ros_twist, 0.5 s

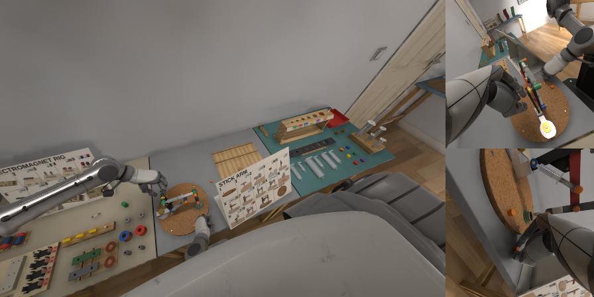R 296 -42 19, 7 -56 -83, 99 12 0, 3, tips 16 36 134, 17 63 136, 7 48 73, -11 44 65. L 467 131 214, -21 1 -98, 6 100 0, 11, tips 16 -37 134, 25 -64 136, 7 -64 135, -11 -65 131. Base. Head -24 52. Camera 123 -29 857, 56 -25 -79, -41 -91 0

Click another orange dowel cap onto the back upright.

right_twist: {linear: {x: 0.000, y: 0.002, z: -0.007}, angular: {x: 0.00, y: 0.00, z: 0.00}}
right_gripper: {position: 0.000}
right_thumb: {thumb_x: -0.002, thumb_y: -0.009, thumb_z: 0.003}
right_index: {index_x: -0.002, index_y: 0.008, index_z: 0.002}
right_middle: {middle_x: 0.000, middle_y: 0.000, middle_z: 0.002}
right_ring: {ring_x: 0.000, ring_y: 0.000, ring_z: 0.000}
left_twist: {linear: {x: 0.000, y: 0.000, z: 0.000}, angular: {x: 0.00, y: 0.00, z: 0.00}}
left_gripper: {position: 0.011}
left_thumb: {thumb_x: 0.000, thumb_y: 0.000, thumb_z: 0.000}
left_index: {index_x: 0.000, index_y: 0.000, index_z: 0.000}
left_middle: {middle_x: 0.000, middle_y: 0.000, middle_z: 0.000}
left_ring: {ring_x: 0.000, ring_y: 0.000, ring_z: 0.000}
cmd_vel: {linear: {x: 0.000, y: 0.000}, angular: {z: 0.000}}
head: {pan: 0.00, tilt: 0.00}
